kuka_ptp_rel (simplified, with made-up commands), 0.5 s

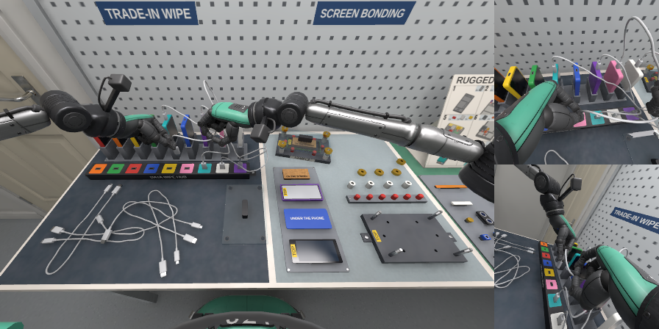R joints 82 38 -85 105 87 -24 2, 481 93 184, 7 50 -86, 43 76 48, 0, tips 19 39 106, 21 51 108, 6 45 63, -10 43 56, -22 42 51. L joints 102 77 -105 116 81 -41 68, 500 213 149, -2 -58 -82, -97 -19 16, 0, tips 15 -41 125, 17 -53 126, 6 -45 63, -10 -43 56, -22 -42 51. Torso joints 286. Base. Head 0 43. Camera 118 0 489, 67 0 -74, 0 -100 0

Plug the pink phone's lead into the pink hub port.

R: PTP_REL {A1 -6.60, A2 -0.48, A3 -3.46, A4 -2.60, A5 -10.14, A6 7.27, A7 5.70}
L: PTP_REL {A1 -5.26, A2 -4.64, A3 -0.42, A4 -9.12, A5 11.81, A6 3.36, A7 -15.81}
L: SET_thumb({thumb_x 0.2, thumb_y -1.1, thumb_z -0.8})
L: SET_index({index_x 0.3, index_y 1.0, index_z -1.3})
